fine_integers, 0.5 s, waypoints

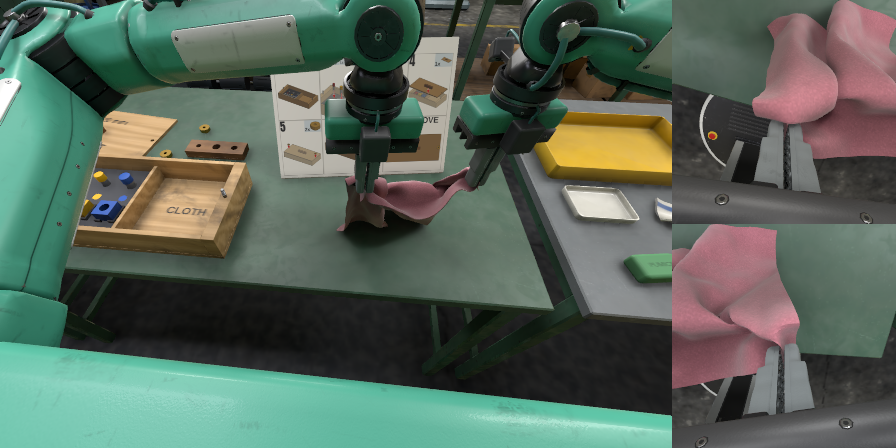R 471 -175 1015, -1 1 -100, 25 -97 -1, 3. L 437 -6 1018, 0 0 -100, 13 -99 0, 3. Base. Head 6 53. Camera 129 6 1321, 60 6 -80, 10 -100 0
47067,-17538,101540,-31083,-3938,74,269,43698,-627,101839,-31328,-1998,-62,283,0,0,0,986,9187

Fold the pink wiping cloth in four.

42844,-16889,110380,-31382,1396,171,479,42031,2207,110706,-31275,-2622,23,524,-5,1,-1,976,9187
